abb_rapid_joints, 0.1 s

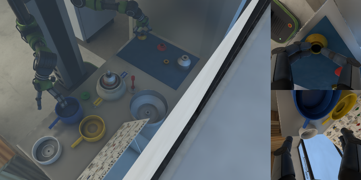R joints 21 -15 127 -37 -100 -46, 396 -435 944, 54 -36 -76, 80 51 32, 126, tips 0 -75 146, 12 74 147, -12 74 147. L joints 22 -17 109 -15 -54 -157, 388 371 801, 1 0 -100, 75 66 1, 23, tips 0 21 129, 12 -19 131, -12 -19 131. Torso joints 677. Base. Camera 1004 -580 1844, -31 44 -85, 81 58 1
T_ROB_R: MoveAbsJ [21.4,-15.2,126.7,-37.3,-99.9,-45.9], vmax, fine, tool0;
T_ROB_R: g_MoveTo 126.1;
T_ROB_R: Set_thumb [0.0,-74.9,145.6];
T_ROB_R: Set_index [11.5,73.7,146.7];
T_ROB_R: Set_middle [-11.5,73.7,146.7];
T_ROB_L: MoveAbsJ [22.4,-16.6,108.8,-14.6,-54.0,-156.8], vmax, fine, tool0;
T_ROB_L: g_MoveTo 22.8;
T_ROB_L: Set_thumb [0.0,20.9,129.1];
T_ROB_L: Set_index [11.5,-19.2,131.1];
T_ROB_L: Set_middle [-11.5,-18.9,130.8];
Set_torso [677.0];
Set_base [0.0,0.0,0.0];

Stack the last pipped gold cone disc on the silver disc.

T_ROB_R: Set_thumb [0.0,-74.8,145.6];
T_ROB_R: Set_index [11.5,73.6,146.8];
T_ROB_R: Set_middle [-11.5,73.6,146.8];
T_ROB_L: MoveAbsJ [22.4,-16.6,108.7,-14.6,-53.9,-156.8], vmax, fine, tool0;
T_ROB_L: g_MoveTo 18.9;
T_ROB_L: Set_thumb [0.0,19.3,128.0];
T_ROB_L: Set_index [11.5,-17.5,130.2];
T_ROB_L: Set_middle [-11.5,-17.2,129.9];
Set_base [-0.1,-0.1,0.0];
